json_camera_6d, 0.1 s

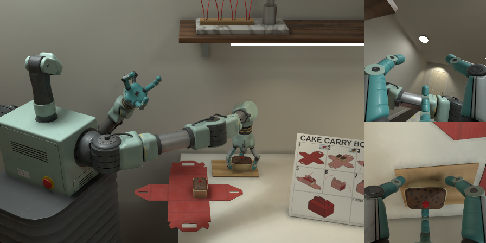R 246 171 1899, 0 88 48, -82 -27 51, 92, tips 0 -54 147, 47 27 147, -47 27 147. L -128 -128 1600, 42 -31 -85, -81 -56 -19, 94, tips 0 55 147, 48 -27 146, -48 -27 147. Base. Camera 1102, 0 -88 -48
{"right": {"position": [0.246, 0.171, 1.899], "rotation": [-0.576, 0.391, -0.718, -0.817, -0.274, 0.507], "gripper": 0.092, "thumb": [0.000, -0.054, 0.147], "index": [0.047, 0.027, 0.147], "middle": [-0.047, 0.027, 0.147]}, "left": {"position": [-0.128, -0.128, 1.600], "rotation": [0.418, -0.770, 0.482, -0.807, -0.559, -0.194], "gripper": 0.094, "thumb": [0.000, 0.055, 0.147], "index": [0.048, -0.027, 0.146], "middle": [-0.048, -0.027, 0.147]}, "base": [0.000, 0.000, 0.000]}

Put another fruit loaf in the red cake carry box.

{"right": {"position": [0.246, 0.172, 1.900], "rotation": [-0.576, 0.392, -0.717, -0.817, -0.275, 0.507], "gripper": 0.093, "thumb": [0.000, -0.055, 0.147], "index": [0.047, 0.028, 0.147], "middle": [-0.047, 0.027, 0.147]}, "left": {"position": [-0.128, -0.128, 1.599], "rotation": [0.417, -0.771, 0.482, -0.807, -0.558, -0.194], "gripper": 0.095, "thumb": [0.000, 0.056, 0.146], "index": [0.048, -0.027, 0.146], "middle": [-0.048, -0.027, 0.146]}, "base": [0.000, 0.000, 0.000]}
